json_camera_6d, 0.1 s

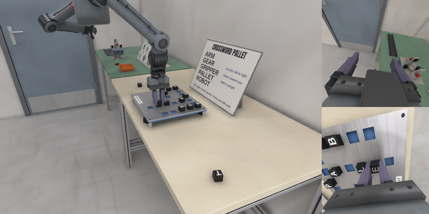R -11 -28 989, 2 89 45, -93 18 -32, 24. L -637 -658 1824, -32 1 95, 93 -17 32, 94. Base. Camera 1324, -2 -89 -45
{"right": {"position": [-0.011, -0.028, 0.989], "rotation": [0.365, 0.412, -0.835, -0.931, 0.178, -0.319], "gripper": 0.024}, "left": {"position": [-0.637, -0.658, 1.824], "rotation": [-0.162, -0.986, -0.048, 0.933, -0.169, 0.318], "gripper": 0.094}, "base": [0.000, 0.000, 0.000]}

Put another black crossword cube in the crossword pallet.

{"right": {"position": [-0.012, -0.026, 0.989], "rotation": [0.366, 0.412, -0.834, -0.930, 0.178, -0.320], "gripper": 0.015}, "left": {"position": [-0.637, -0.658, 1.824], "rotation": [-0.162, -0.986, -0.048, 0.933, -0.169, 0.319], "gripper": 0.094}, "base": [0.000, 0.000, 0.000]}
